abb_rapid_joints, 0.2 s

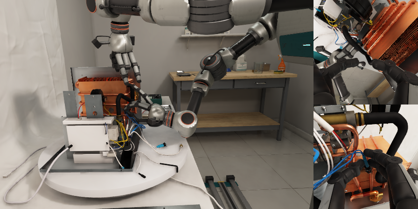R joints 58 -4 -123 51 -30 -84 135, 717 29 244, 98 -7 17, -17 1 99, 3, tips 0 -10 145, 23 5 146, 0 11 147, -23 92 137. L joints 82 13 -67 48 -102 85 -15, 733 61 394, 16 -25 -96, 66 -70 29, 23, tips 0 21 129, 23 -103 129, 0 -20 131, -23 -102 129. Torso joints 841. Base. Camera 475 794 475, 16 -95 -26, -99 -16 -3
T_ROB_R: MoveAbsJ [57.7,-3.5,-123.3,50.5,-30.0,-83.7,135.4], vmax, fine, tool0;
T_ROB_R: g_MoveTo 3.5;
T_ROB_R: Set_thumb [0.0,-10.2,145.0];
T_ROB_R: Set_index [23.0,4.8,145.9];
T_ROB_R: Set_middle [0.0,10.9,147.3];
T_ROB_R: Set_ring [-23.0,91.9,137.1];
T_ROB_L: MoveAbsJ [82.1,13.3,-67.3,48.1,-102.3,84.6,-15.4], vmax, fine, tool0;
T_ROB_L: g_MoveTo 23.4;
T_ROB_L: Set_thumb [0.0,21.2,129.0];
T_ROB_L: Set_index [23.0,-102.6,129.1];
T_ROB_L: Set_middle [0.0,-20.0,130.9];
T_ROB_L: Set_ring [-23.0,-102.2,129.2];
Set_torso [841.3];
Set_base [0.0,0.0,0.0];

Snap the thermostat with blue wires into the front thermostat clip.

T_ROB_R: MoveAbsJ [57.5,-4.3,-124.2,47.6,-30.9,-82.6,136.5], vmax, fine, tool0;
T_ROB_R: g_MoveTo 0.0;
T_ROB_R: Set_thumb [0.0,-6.0,143.5];
T_ROB_R: Set_index [23.0,3.2,145.3];
T_ROB_R: Set_middle [0.0,6.9,146.0];
T_ROB_R: Set_ring [-23.0,92.2,136.8];
T_ROB_L: MoveAbsJ [82.2,13.3,-67.3,48.0,-102.3,84.6,-15.4], vmax, fine, tool0;
T_ROB_L: g_MoveTo 23.8;
T_ROB_L: Set_thumb [0.0,20.6,129.2];
T_ROB_L: Set_index [23.0,-103.0,129.4];
T_ROB_L: Set_middle [0.0,-19.2,130.6];
T_ROB_L: Set_ring [-23.0,-103.0,129.4];
